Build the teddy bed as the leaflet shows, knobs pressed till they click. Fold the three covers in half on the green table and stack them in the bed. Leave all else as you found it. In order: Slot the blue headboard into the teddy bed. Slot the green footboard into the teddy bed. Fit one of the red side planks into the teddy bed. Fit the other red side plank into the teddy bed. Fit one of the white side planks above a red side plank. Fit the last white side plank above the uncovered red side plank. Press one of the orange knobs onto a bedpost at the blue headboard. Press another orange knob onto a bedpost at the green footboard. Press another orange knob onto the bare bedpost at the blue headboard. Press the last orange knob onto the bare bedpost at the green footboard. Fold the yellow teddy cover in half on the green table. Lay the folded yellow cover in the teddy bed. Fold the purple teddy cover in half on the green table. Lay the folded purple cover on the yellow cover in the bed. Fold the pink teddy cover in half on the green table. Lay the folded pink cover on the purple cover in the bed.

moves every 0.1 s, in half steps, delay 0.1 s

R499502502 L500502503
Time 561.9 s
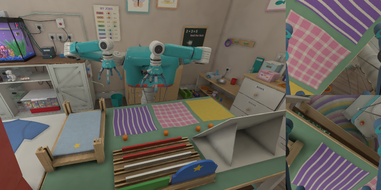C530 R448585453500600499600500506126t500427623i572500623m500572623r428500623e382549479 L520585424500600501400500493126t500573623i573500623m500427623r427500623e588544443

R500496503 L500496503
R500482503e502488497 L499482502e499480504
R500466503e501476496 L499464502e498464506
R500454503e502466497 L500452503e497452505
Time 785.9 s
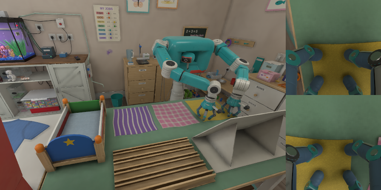C530 R607634415500600500414500552040t500473623i526500623m500526623r474500623e546569454 L653636425500600500448500414041t500527623i526500622m500473622r474500623e686571488

R499506502t500517493i478500490m500478490r522500490 Lt500477489i470500483m500530483r530500482
Rt500506499i493500498m500493498r507500498 L499502502t500490496i487500495m500513494r513500494
R499502502t500498503i502500503m500502503r498500504 L499502502t500500502i498500502m500502502r500500503
Rt500483507i520500508m500520508r477500509 L499506502t500502503i501500503m500499503r496500504
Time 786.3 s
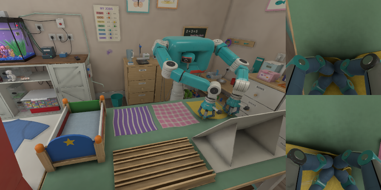C530 R607635415500600500414500552006t500490616i509500616m500509616r492500615e546570454 L653637425500600500448500414006t500510616i508500614m500491615r494500614e686572488

R500502500i524500507m500523507r476500508 L500502500t500503503i503500503m500497503r494500504
Rt500485505i524500506r483500505 Lt500502503i501500502m500499501r496500503
Rt500490502i519500503m500515503r489500502 Li500500501m500500501
Rt500493502i515500503m500511503r492500502 Lt500499501i498500500m500502500r501500501
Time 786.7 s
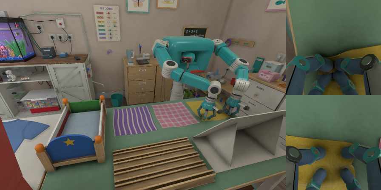C530 R607634415500600500414500552035t500476622i525500622m500525622r476500623e546569454 L653637425500600500448500414011t500512619i511500619m500488619r490500618e686572488

Rt500494501m500509502 Lr502500500
Rt500496501r495500501
Ri508500502m500506502 Lt500501501i501500501m500500501r499500501
Rt500499501i507500502r497500501 Li502500502m500498502r497500502
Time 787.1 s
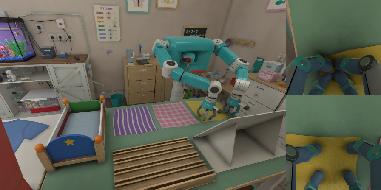C530 R607634415500600500414500552046t500470624i531500624m500530624r471500624e546569454 L653637425500600500448500414010t500512620i510500619m500489619r491500619e686571488

R496510502i506500502m500504501r499500500 Lt500492496i488500494m500512494r511500494
Rt500501500i505500502m500503501 L500506500t500479486i472500478m500528478r528500478
R499508502i504500502r501500500 Lt500470474i463500459m500538459r537500460
Rt500502500i503500502m500502501r502500500 L502506501t500473476
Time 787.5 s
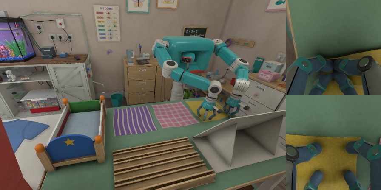C530 R607634415500600500414500552046t500470624i531500624m500530624r470500624e546569453 L652637425500600500448500414004t500508619i508500619m500491619r494500618e686572488

Ri502500501m500501501r503500500 Lt500476478i463500460
Rt500502499i501500500r503500499 L503508502r533500463
Ri501500500m500499500 L503508502t500477479
Ri500500501
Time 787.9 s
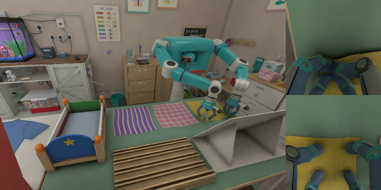C530 R607634415500600500414500552045t500472624i530500624m500530624r472500624e546569453 L652637425500600500448500414000t500505617i508500618m500491619r495500617e686572488

Ri500500501m500498499
Ri499500500
Rm500498499
hold
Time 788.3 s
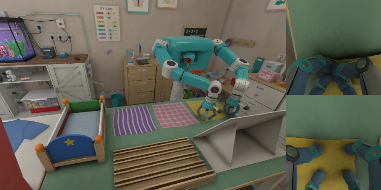C530 R607634415500600500414500552042t500473623i528500624m500528623r473500623e547569454 L652637425500600500448500414000t500504617i508500618m500491619r495500617e686572488

hold
Rm500499500
Ri500500501
R499508502
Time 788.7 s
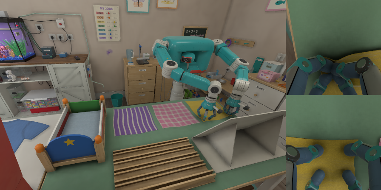C530 R607634415500600500414500552041t500473623i527500623m500527623r473500623e546569454 L652637425500600500448500414000t500504617i508500618m500491619r495500617e686572488

Rm500499500
hold
hold
hold
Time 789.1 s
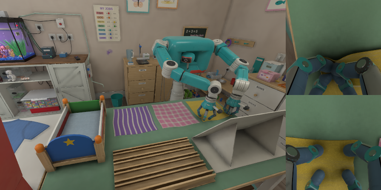C530 R607634415500600500414500552040t500473623i527500623m500526623r473500623e546569454 L652637425500600500448500414000t500504617i508500618m500491619r495500617e686572488

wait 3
Ri501500500
L502506501
Rm500501500
L502508501
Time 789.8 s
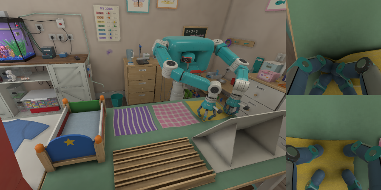C530 R607634415500600500414500552040t500473623i527500623m500526623r473500623e546569454 L652637425500600500448500414000t500504617i508500618m500491619r495500617e686572488

hold
Ri500500501
Rm500501501
R498508503t500501501
hold
L502506501
R499510502
L502508501
R498508503
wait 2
Rt500500499
hold
L502506501
hold
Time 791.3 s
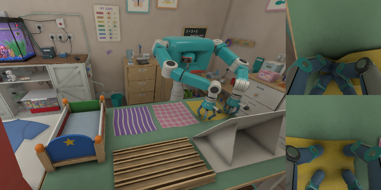C530 R607634415500600500414500552039t500473623i526500623m500526623r473500623e546569453 L652637425500600500448500414000t500504617i508500618m500491619r495500617e686572488

R499508502
Ri501500499 L502508501
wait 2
R499508502i501500500
Rm500502501
R499510502i500500501 L502506501
hold
R500508503t500501501m500503501 L502508501
hold
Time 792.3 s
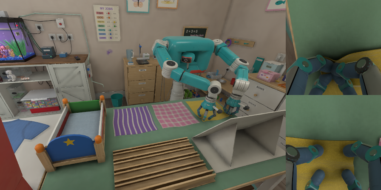C530 R607634415500600500414500552039t500473623i526500623m500526623r473500623e546569454 L652637425500600500448500414000t500504617i508500618m500491619r495500617e686571488

hold
R500508503
hold
R500508503t500499500
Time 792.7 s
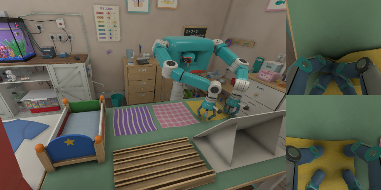C530 R607634415500600500414500552039t500474623i526500623m500527623r473500623e546569454 L652637425500600500448500414000t500504617i508500618m500491619r495500617e686572488

R502508504
hold
R503508502
L502506501
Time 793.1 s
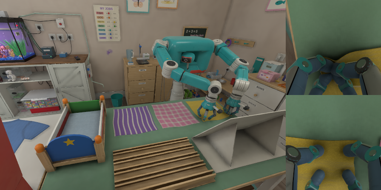C530 R607634415500600500414500552040t500474623i526500623m500527623r473500623e547569454 L652637425500600500448500414000t500504617i508500618m500491619r495500617e686572488

hold
R503508502m500501500 L502508501
hold
Rt500498500
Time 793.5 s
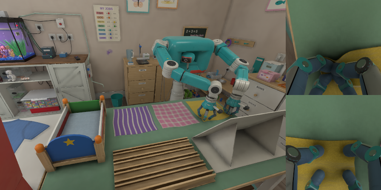C530 R608634415500600500414500552040t500474623i526500623m500528623r473500623e547569454 L652637425500600500448500414000t500504617i508500618m500491619r495500617e686572488

R502508504m500500501
Rm500499500
hold
L502506501
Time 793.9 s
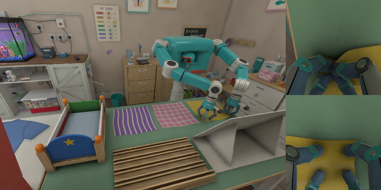C530 R608634415500600500414500552041t500473623i526500623m500528623r473500623e547569454 L652637425500600500448500414000t500504617i508500618m500491619r495500617e686572488

Ri501500501
Rm500499501
Rt500499501
hold
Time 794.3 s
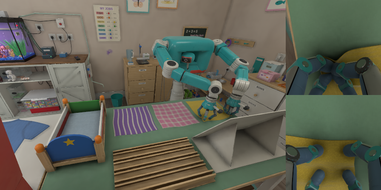C530 R608634415500600500414500552041t500473623i526500623m500527623r473500623e547569454 L652637425500600500448500414000t500504617i508500618m500491619r495500617e686571488

Rt500498500i502500500r499500500
Rt500496500i505500500m500503500r497500500
Rt500495500
R502508501i505500501m500504500
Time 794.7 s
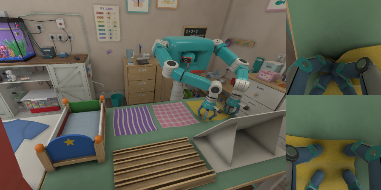C530 R608634415500600500414500552042t500471623i528500623m500527623r472500623e547569454 L652637425500600500448500414000t500504617i508500618m500491619r495500617e686571488

Rt500498501i503500501m500501500r500500501
Rt500503500i497500500m500496500r504500500
Rt500504500i496500500
Rt500505500r505500500
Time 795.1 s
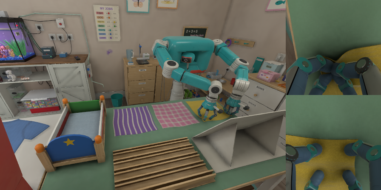C530 R608634415500600500414500552042t500472623i528500623m500527623r473500623e548569454 L652637425500600500448500414000t500504617i508500618m500491619r495500617e686571488

R499506502t500504500i496500500m500496500r505500500
Rt500504500i496500500m500496500r505500500
Rt500505500i496500500m500496500r505500500
Rt500505500i496500500m500496500r505500500
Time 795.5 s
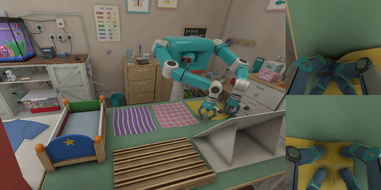C530 R608634415500600500414500552033t500476623i523500623m500522623r477500623e547569454 L652637425500600500448500414000t500504617i508500618m500491619r495500617e686571488

R499508502t500505500i496500500m500496500r505500500
Rt500505500i496500500m500496500r505500500
Rt500505500i496500500m500496500r506500500
Rt500505500i496500501m500496501r506500500
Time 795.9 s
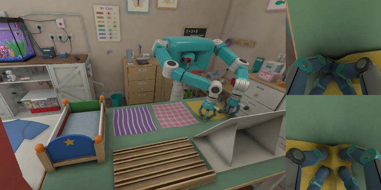C530 R609634415501600500414501552025t500480623i519500623m500518623r482500624e548569454 L652637425500600500448500414000t500504617i508500618m500491619r495500617e686571488

R496506502t500506499i496500500m500496500r506500499
Rt500501499i495500500m500495500r507500499
Ri494500500m500494500r506500500
R497508500m500495500r505500500
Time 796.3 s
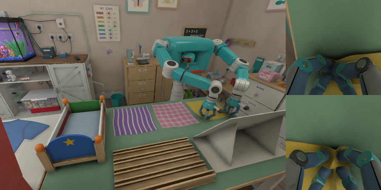C530 R608634415501600500414500552018t500483623i514500623m500514623r488500623e547569454 L652637425500600500448500414000t500504617i508500618m500491619r495500617e686571488

Ri495500500m500494500r506500500
Ri494500500m500494500r506500500
R497508500m500494499r507500499
R497508500i493500499m500498499r502500499
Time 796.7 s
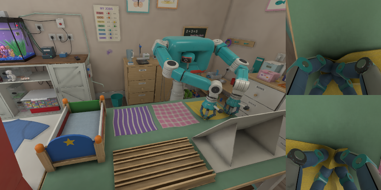C530 R608634415500600500414500552015t500482623i510500624m500510625r491500625e548569454 L652637425500600500448500414000t500504617i508500618m500491619r495500617e686571488

R497508500i491500500
Ri492500499m500494497r506500497
R497508500t500517491i474500480m500472481r528500480
Rt500529479i461500456m500457458r542500458
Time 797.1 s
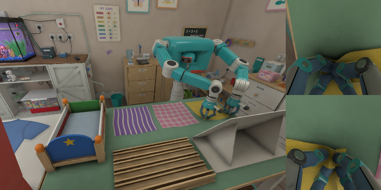C530 R608633415500600500414500552016t500482623i507500626m500511625r492500624e547569454 L652637425500600500448500414000t500504617i508500618m500491619r495500617e686571488

R499506502t500534471i457500438m500453441r545500441
R497506500t500530473i457500440
Ri457500441
Rt500529474
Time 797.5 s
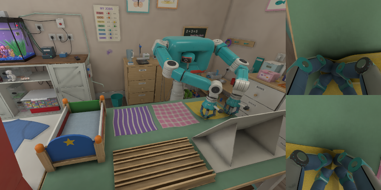C530 R608634415500600500414500552008t500489620i506500624m500509624r494500623e548569454 L652637425500600500448500414000t500504617i508500618m500491619r495500617e686571488

hold
hold
R496502502 L502502504
R497496505497500500500 L501496506498500499500
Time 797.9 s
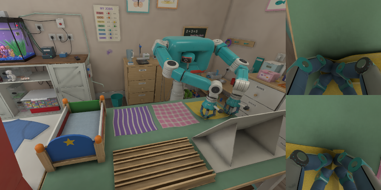C530 R608634415500600500414500552007t500489620i506500624m500509624r494500623e548569454 L652637425500600500448500414000t500504617i508500618m500491619r495500617e686571488

R494490508m500454443 L500488507
R495482511496502499500t500528475 L500480510498500499500
R495476514496502499500 L501472513496500499500
R494474515496500499500 L500470514
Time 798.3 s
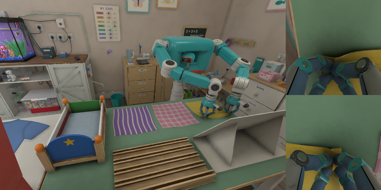C530 R608631417501600498415502552007t500489619i506500624m500509624r494500623e545568453 L652633427500600498448499415000t500504617i508500618m500491619r495500617e688571488

R495476518496500499500 L498472516497500498500
R493476520494502498500 L498472516495500497500
R493476520493502500500 L499474519494500498500
R493476520493500500500 L498474520494500498500
